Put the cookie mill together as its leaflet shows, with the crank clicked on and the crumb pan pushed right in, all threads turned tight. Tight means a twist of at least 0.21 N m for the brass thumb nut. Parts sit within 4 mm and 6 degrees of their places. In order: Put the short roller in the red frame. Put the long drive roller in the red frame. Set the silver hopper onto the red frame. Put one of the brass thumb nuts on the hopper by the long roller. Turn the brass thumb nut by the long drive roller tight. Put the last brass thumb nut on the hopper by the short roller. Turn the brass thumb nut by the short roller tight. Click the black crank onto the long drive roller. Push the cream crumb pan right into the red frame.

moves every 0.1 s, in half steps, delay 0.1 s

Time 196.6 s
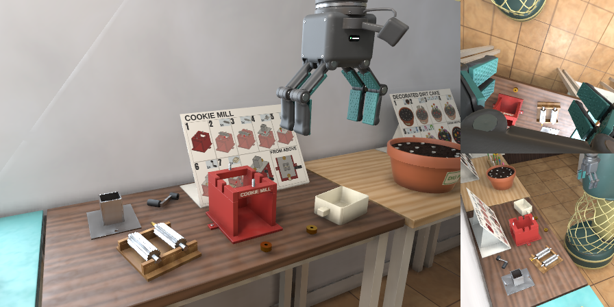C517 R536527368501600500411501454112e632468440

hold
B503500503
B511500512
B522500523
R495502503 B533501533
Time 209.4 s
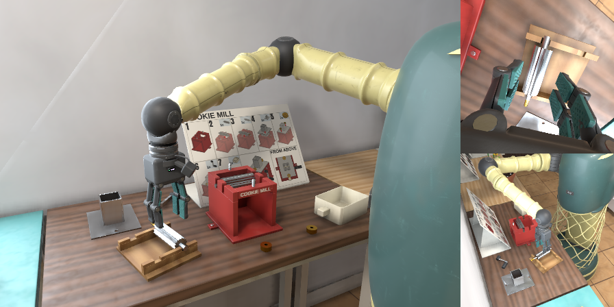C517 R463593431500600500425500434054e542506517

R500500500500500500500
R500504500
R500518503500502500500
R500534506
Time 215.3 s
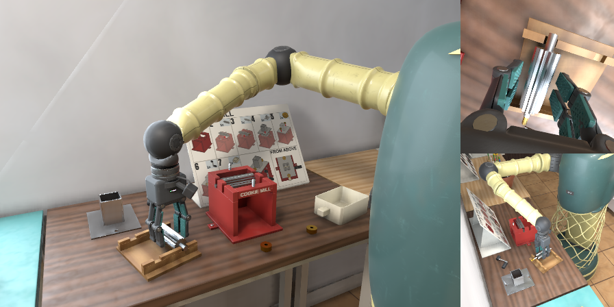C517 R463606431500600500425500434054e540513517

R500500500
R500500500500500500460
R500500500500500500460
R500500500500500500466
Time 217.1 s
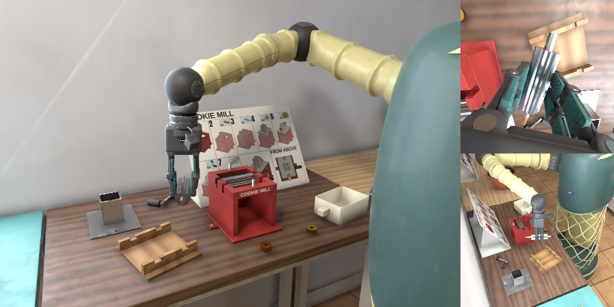C517 R474577438495600500400495496034e558494524

R566462540500562503500
R568468541500560503500
R569476539502560501500e578482523
R572482542502560501500
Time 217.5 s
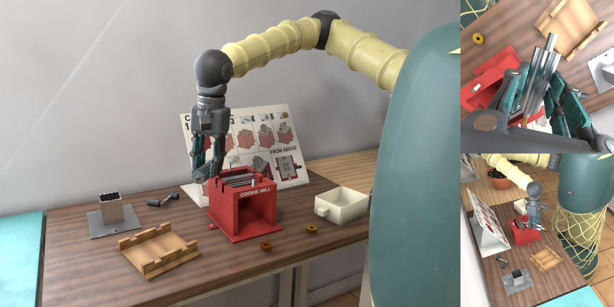C517 R488568447492600503410492542034e575487530

R572490542502560501500
R571502541503560503500
R563514537504556501500
R543526524503540500500
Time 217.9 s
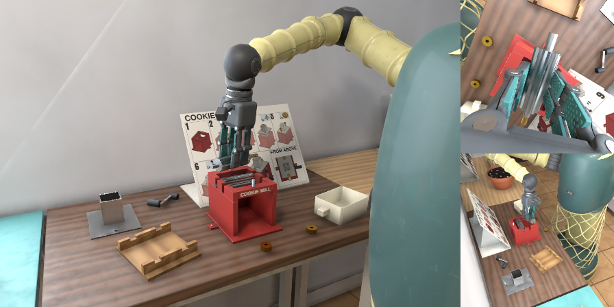C517 R504566456492599508439489578034e593484534

R519532511501520498500e506516508
R503522503501508498500
R500508500
hold
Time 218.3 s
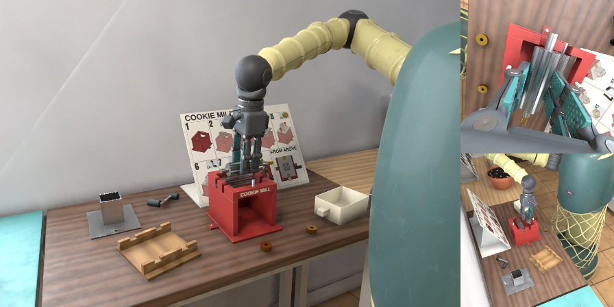C517 R510572460494599510456488589034e597486536

hold
R500506500
R501516498
R503522500501500498500
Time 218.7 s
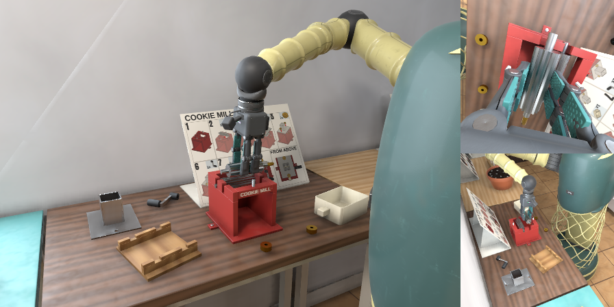C517 R510574460494599511456488589034e596487536

R503526500
R501528498
R500528497
R500524497
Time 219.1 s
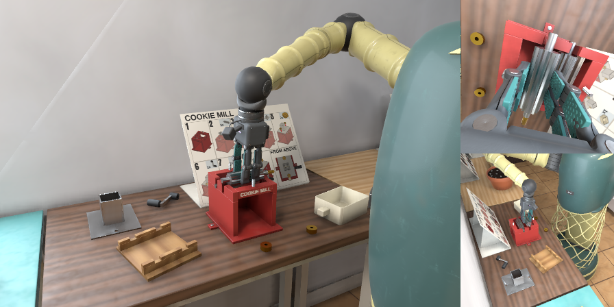C517 R511579460495599511456488589034e595489537

R500518500
hold
hold
hold
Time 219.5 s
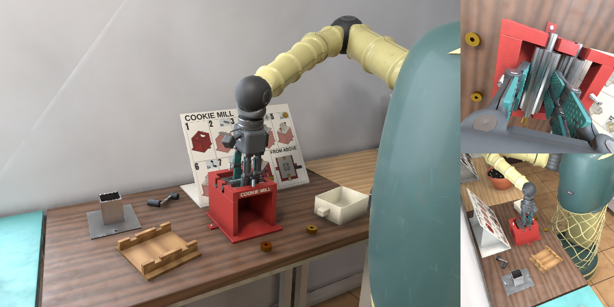C517 R511584460495599511456488589034e593491537

R500500497500500500510
R500500497500500500503
hold
hold
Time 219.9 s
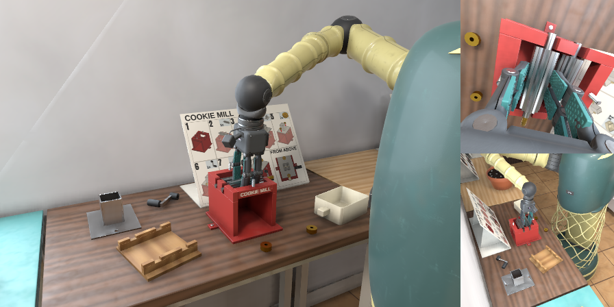C517 R511583460494599511456488589042e593490537

hold
hold
hold
hold
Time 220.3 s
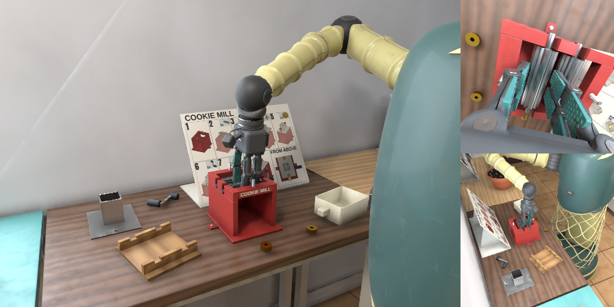C517 R511583460494599511456488589036e593491537

R503484497
R500466494
R480458496498500499500e495486493
R456464499e477490490
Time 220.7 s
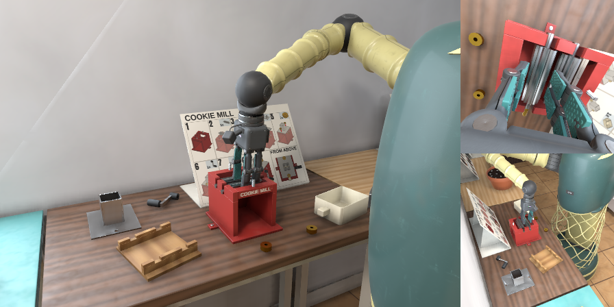C517 R511580459494599511456488589037e594489537

R422478504497500497500
R398490507497500497540
R387498505496500499540
R386502506497500500540e421514478
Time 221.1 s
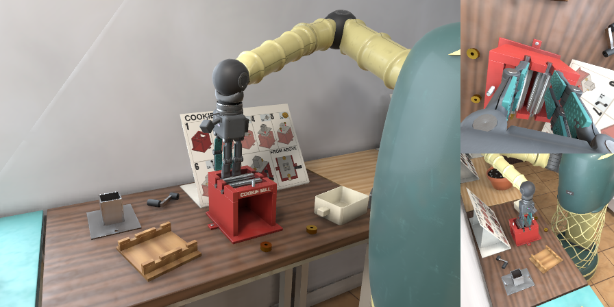C517 R495574460497600509456490589037e584487533

R387504507497500500531e420516476
R386510509497500500500e422516471
R387512507497500500500
R386512509497500500500
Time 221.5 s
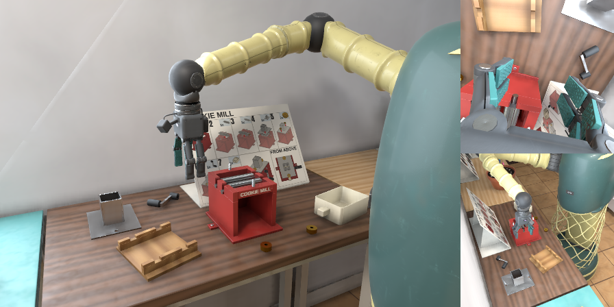C517 R467576461498600506456494589080e562491525

R386514509497500500500
R387516507496500502500
R387520507
R389522509497500500500
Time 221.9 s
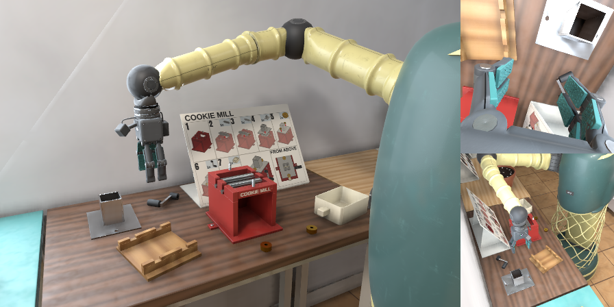C517 R442579463500600502456498590080e544496516

R394528508497500500500
R403534508499500502500
R434538506
R468536504500500503500
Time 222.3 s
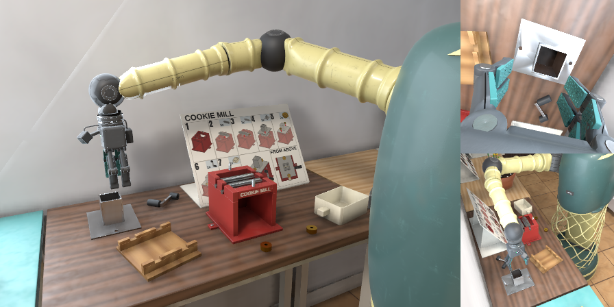C517 R420586464501600500456501590080e529505505

R489522504
hold
hold
hold
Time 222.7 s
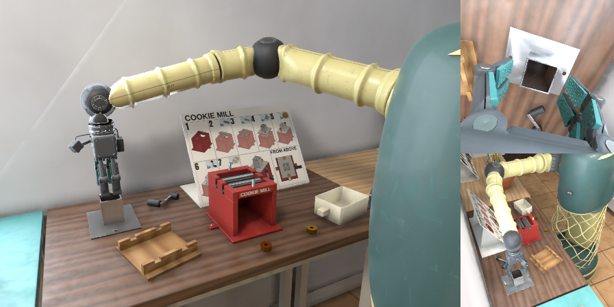C517 R417590464500600500456500590080e528507505

R500518503
R502536504
R500546503
R499544502
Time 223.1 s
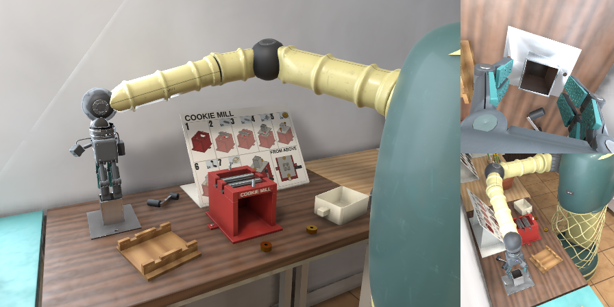C517 R417593465500600500456500590080e528509505

R500536500
R501524498
R501514498
hold
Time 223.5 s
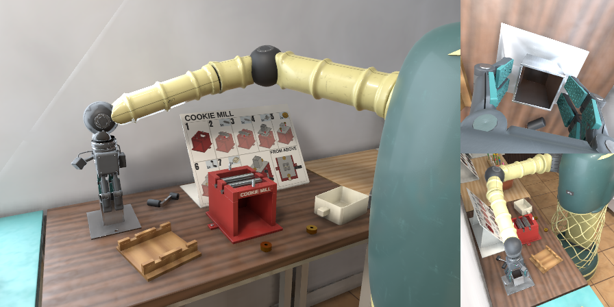C517 R417601465500600500456500590080e527513505

hold
R500498500500500500485
R500500500
hold
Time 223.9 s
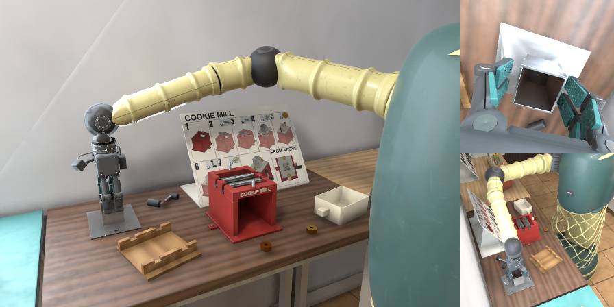C517 R417602465500600500456500590080e527513505

hold
R500500500500500500460
R500500500500500500460
R500500500500500500460
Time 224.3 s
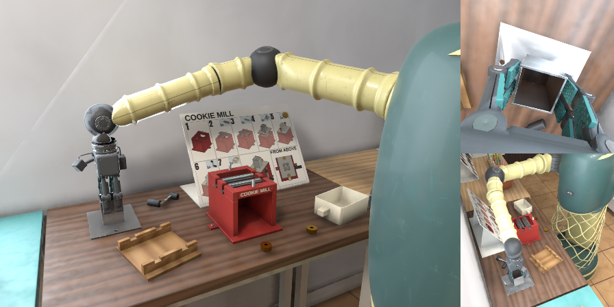C517 R417602465500600500456500590056e527513505

R500500500500500500490
R500500500500500500490
R500500500500500500490
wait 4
R503480500
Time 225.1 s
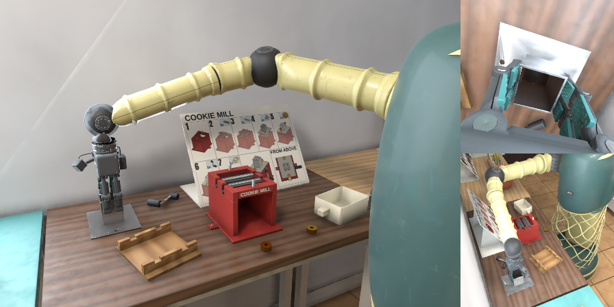C517 R417602465500600500455500589056e527513505

R508456499
R531430498e531464522
R556418496
R576416498
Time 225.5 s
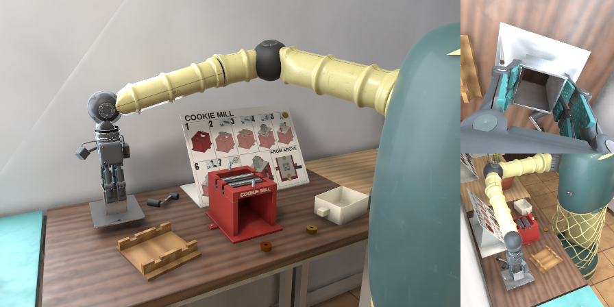C517 R424589465499600500456499590056e534506510

R590424497
R598434498
R605440499
R608446499
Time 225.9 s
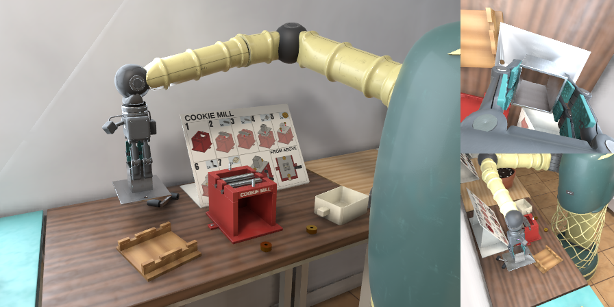C517 R442576465499600500455499590056e546497517

R610448498498500499500
R610452498
R612456497e592484538
R612462497e592490535
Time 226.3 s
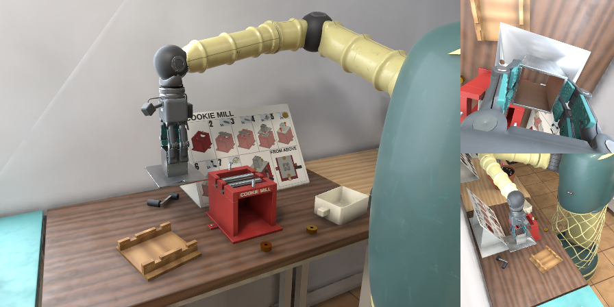C517 R469565465499600500456499590056e571488529

R613464498497500497500e594486529
R615468497e597488526
R615472497e598496525
R606484497
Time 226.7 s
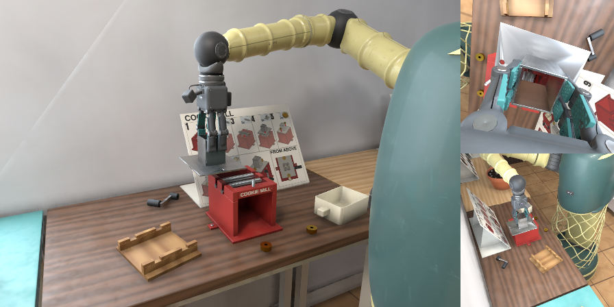C517 R491559465499600499456500590056e587486534

R592498498
R558514498
R525524498
R506518500
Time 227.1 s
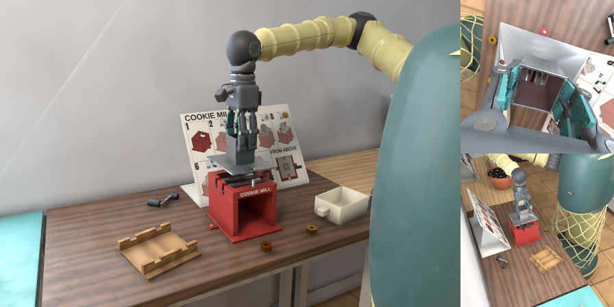C517 R508560465499600499456501590056e604488538

hold
R501498498
hold
hold
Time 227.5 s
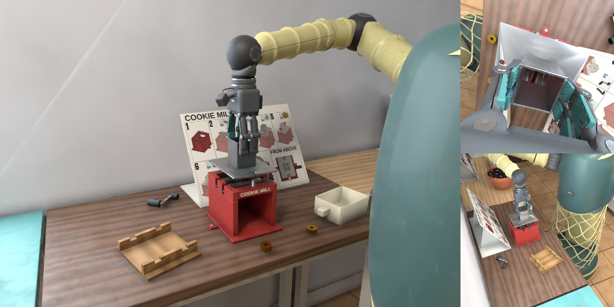C517 R508561465500600499456501590056e604489538

hold
R498504499
R497512497503500500500
R497518497
R497520497
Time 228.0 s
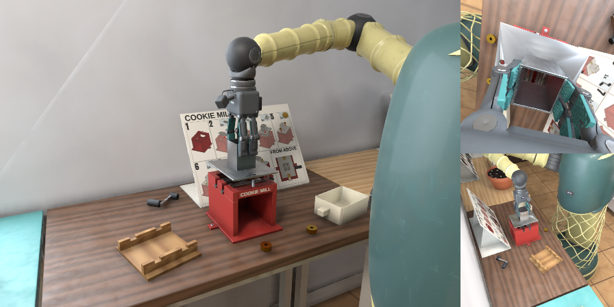C517 R508563465500600499456500590056e603489538

R498518499
R500518500
R500516500
R501512498
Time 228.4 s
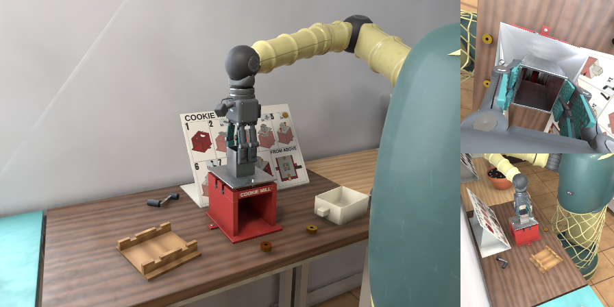C517 R508568465500600500456500590056e601490538

hold
hold
hold
R498502499500500500516
hold
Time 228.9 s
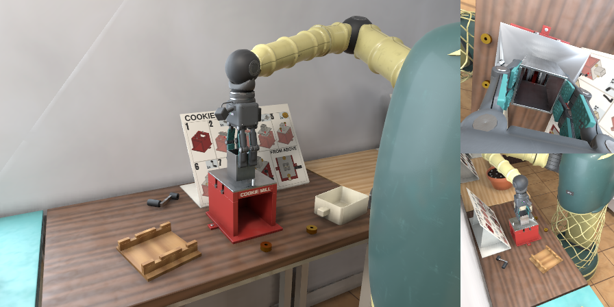C517 R508569465500600500456500590056e601491539

hold
R500500500
hold
hold
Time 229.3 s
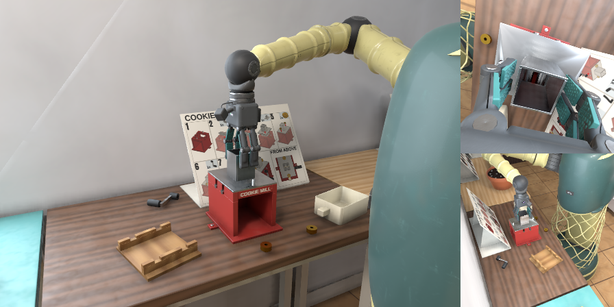C517 R508570465500600500456500590072e601491539

hold
R498480499
R500458497500498500474e505488497
R502444494500492500500e508484497
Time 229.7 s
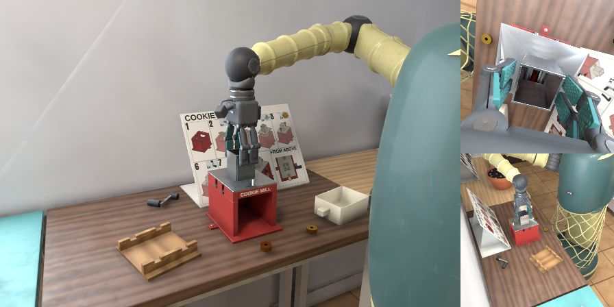C517 R507567465500600500455500589072e601490538

R505444488500482500500e507478492
R514450459501464498500e492478491
R528452426501440498500e478478489
R536478407501430498500e465484488
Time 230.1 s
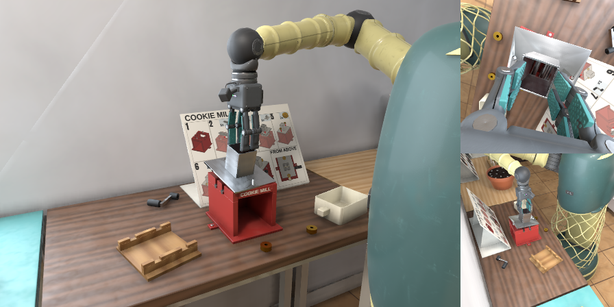C517 R509555459499600500441499581047e602486537

R542522401500432497500e451496489
R544558395495432493500e436514492
R504498495498502499500
R505496494497502497500
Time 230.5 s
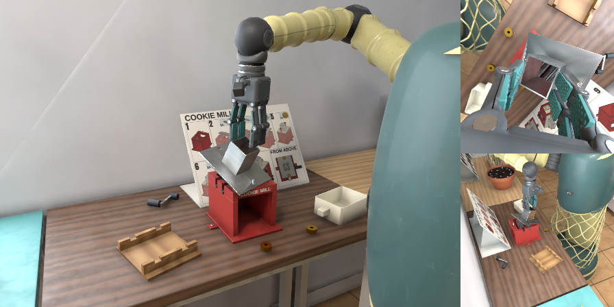C517 R511552453495600505425493566050e599482535

hold
R507504492
hold
R508504491
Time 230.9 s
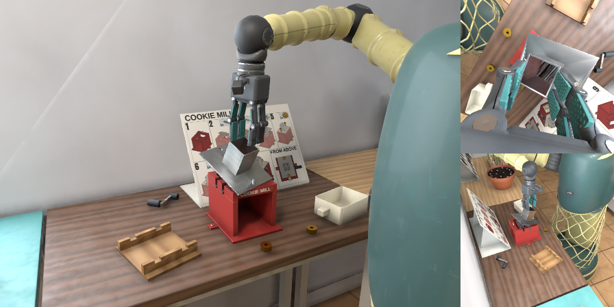C517 R510551454495600504426493567048e599482535

R507504495
hold
R504502495
hold
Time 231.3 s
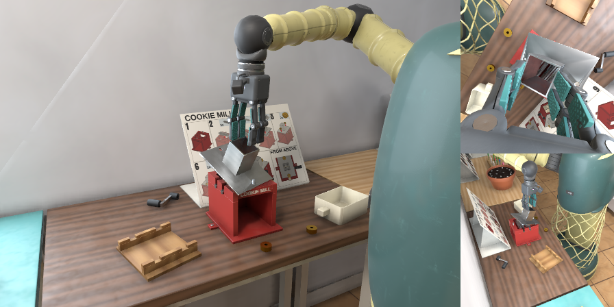C517 R510551454495600504426494567047e600482535

R503502497
R501502498
R501502498
R500500497
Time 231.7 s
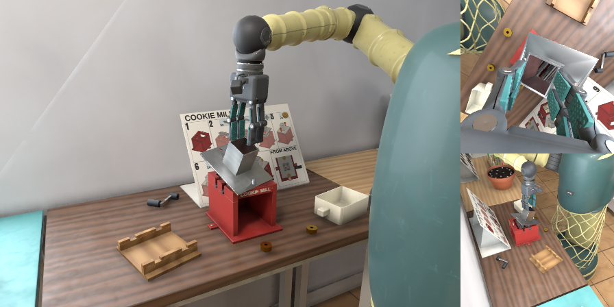C517 R510551454496600503426495567047e600483535

R500500497
R498502499
R497504500498502499500
R495506503497504497500
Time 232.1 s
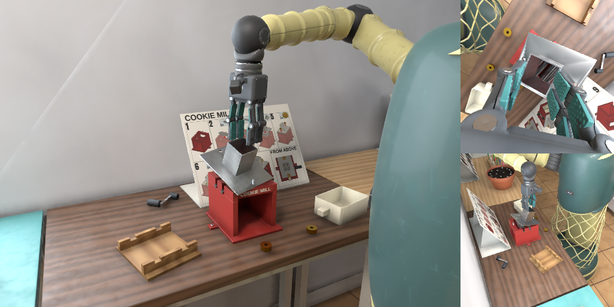C517 R509551455496600503426495567046e599483535

R493510508497504497500
R492514509495506496500
R489516512495508496500
R488518511495508496500
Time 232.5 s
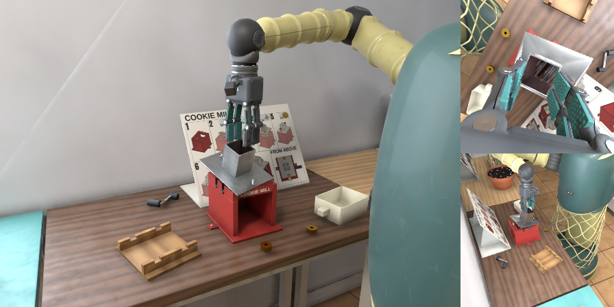C517 R508553457499600501428498570046e599484535

R489516509494508495500
R491516508494506495500
R489516509495504496500
R491512511495500496500
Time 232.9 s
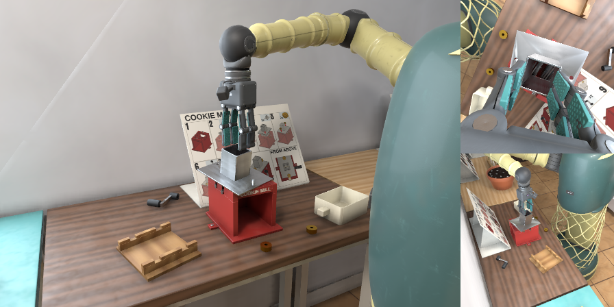C517 R505557459502600498432503573046e597486536

R493510508496500499500
R496510507497502500500
R496512505497500497500
R496510502
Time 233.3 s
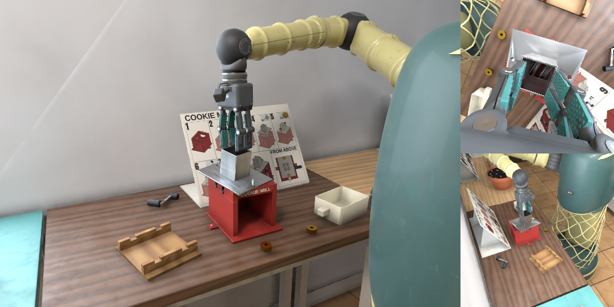C517 R504558461503600495432505573045e597488537

hold
R503506500
hold
R501506498
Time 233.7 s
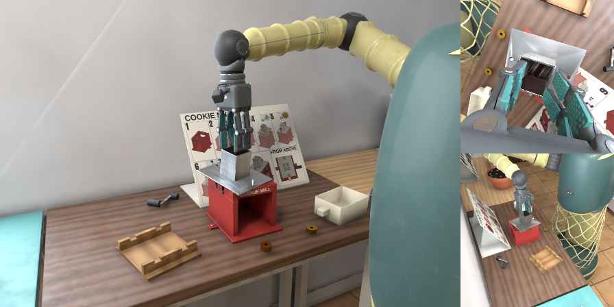C517 R503558461504600495432506573044e597488537

hold
R500498497
R500488497500500500533
R502490494506500505500
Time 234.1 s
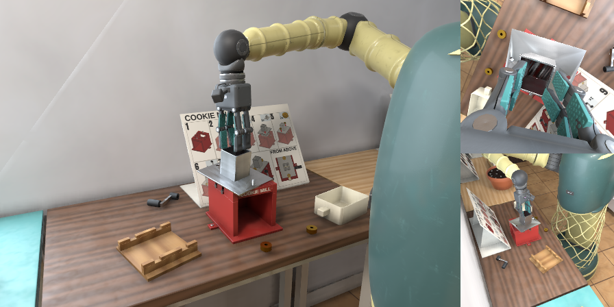C517 R503558461504600495432506573044e597488537

R505498488513498509500e494488495
R508506485521496510500e488484492
R508510485522496511500
R505516491516498509500
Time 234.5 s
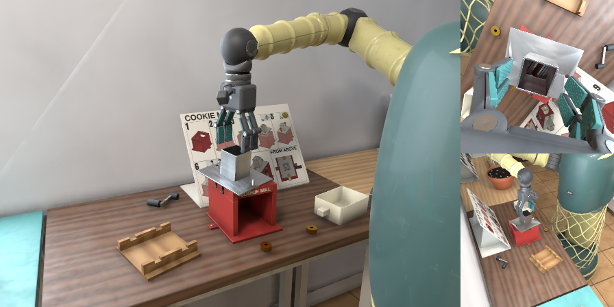C517 R505558459496600508430491571080e595484535

R501524498
R497530503
R496530505
R499524502
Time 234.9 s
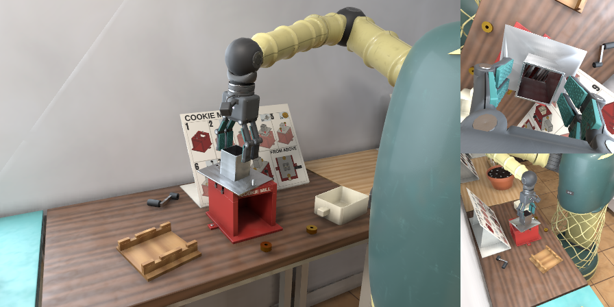C517 R505564459494599511430488571080e593485535

R500516500
R500510500
hold
hold
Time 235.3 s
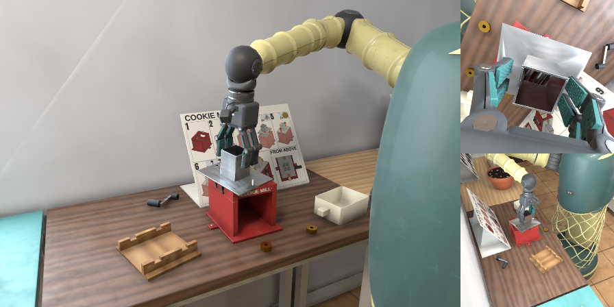C517 R505567459494599511430488571080e593486535

R500498500500500500485
hold
R498500499
hold
